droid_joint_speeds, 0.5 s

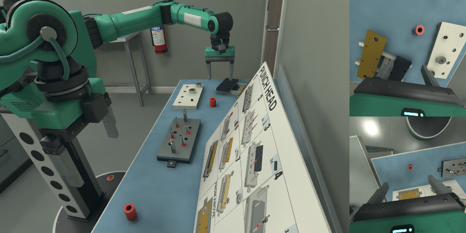R joints 102 70 -84 120 102 -103 51, 467 -350 213, 0 0 -100, 0 100 0, 110. L joints 94 47 -96 94 93 -87 -44, 627 271 85, -2 0 -100, -100 1 2, 76. Torso joints 602. Base. Camera 708 -582 454, -29 79 -54, 96 26 -13

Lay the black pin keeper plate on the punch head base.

[0.00, 0.00, 0.00, 0.00, 0.00, 0.00, 0.00, 0.00, -0.11, 0.07, 0.01, -0.23, -0.06, 0.07, -0.79, 0.31, 0.001, 0.000, 0.000, 0.000]
